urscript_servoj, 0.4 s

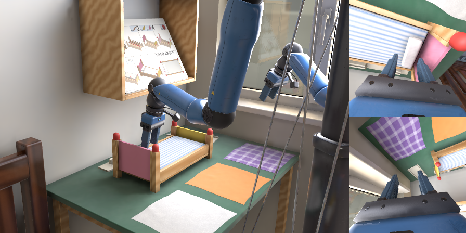R joints -1 -7 132 3 -97 -11, 458 -193 1041, 46 7 -89, -23 97 -4, 52. L joints 13 5 94 -5 -92 22, 483 330 892, 10 12 -99, -58 81 4, 52. Torso joints 789. Base. Camera -739 779 1399, 87 -39 -29, -41 -91 2
servoj([-0.0244, -0.1211, 2.2965, 0.0599, -1.6959, -0.1967]) # right
rq_move(115) # right
servoj([0.2286, 0.0937, 1.6448, -0.0907, -1.6127, 0.3832]) # left
rq_move(115) # left
set_torso([0.789])
set_base([0.000, 0.000, 0.0000])

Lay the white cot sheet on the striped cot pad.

servoj([-0.1698, -0.1235, 2.2084, 0.0862, -1.7103, -0.3115]) # right
servoj([0.1621, 0.0156, 1.7803, -0.0615, -1.6732, 0.6365]) # left
set_base([0.000, 0.000, -0.0001])
